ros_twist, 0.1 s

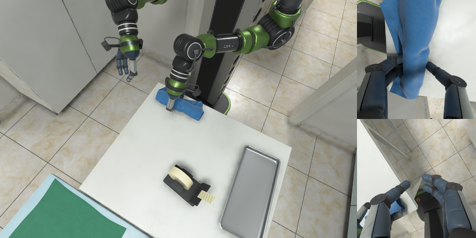R 479 -99 102, 34 0 -94, -32 -94 -12, 24, tips 0 -21 146, 12 20 147, -12 20 146. L 417 85 16, 0 0 -100, 97 23 0, 37, tips 0 27 145, 12 -28 146, -12 -27 146. Base. Camera 749 303 669, -39 -23 -89, -61 79 7

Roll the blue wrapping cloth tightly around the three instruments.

right_twist: {linear: {x: 0.000, y: 0.000, z: 0.000}, angular: {x: 0.00, y: 0.00, z: 0.00}}
right_gripper: {position: 0.024}
right_thumb: {thumb_x: 0.000, thumb_y: 0.000, thumb_z: 0.000}
right_index: {index_x: 0.000, index_y: 0.000, index_z: 0.000}
right_middle: {middle_x: 0.000, middle_y: 0.000, middle_z: 0.000}
left_twist: {linear: {x: -0.065, y: -0.012, z: 0.004}, angular: {x: -0.01, y: 0.02, z: -0.13}}
left_gripper: {position: 0.022}
left_thumb: {thumb_x: 0.000, thumb_y: 0.000, thumb_z: 0.000}
left_index: {index_x: 0.000, index_y: 0.000, index_z: 0.000}
left_middle: {middle_x: 0.000, middle_y: 0.000, middle_z: 0.000}
cmd_vel: {linear: {x: 0.000, y: 0.000}, angular: {z: 0.00}}
